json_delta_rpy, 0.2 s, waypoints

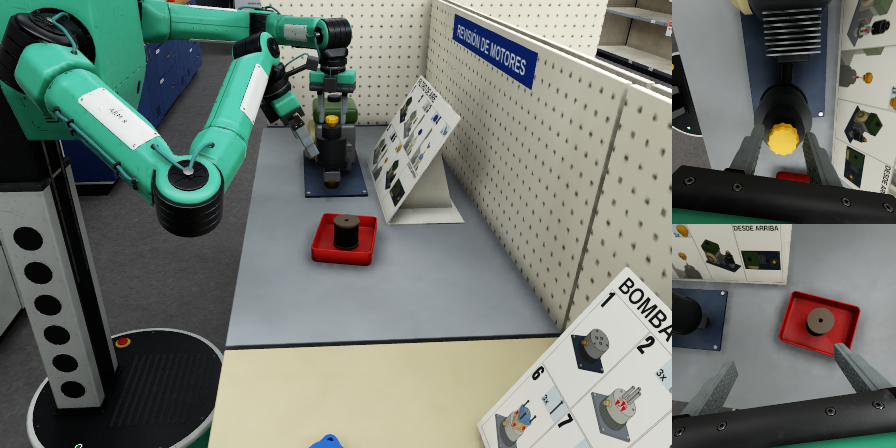R 534 -131 228, 43 12 -89, 25 -97 -1, 110. L 609 119 202, 0 1 -100, 97 -24 -1, 45. Base. Camera 526 -1236 614, 6 88 -47, 100 -7 1

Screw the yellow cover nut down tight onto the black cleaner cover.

{"right": {"position": {"x": -0.1, "y": 0.4, "z": 0.1}}, "left": {"position": {"x": 0.2, "y": -0.2, "z": 0.2}, "rotation": {"roll": 0.1, "pitch": 0.1, "yaw": 15.0}, "grip": 0.04}}
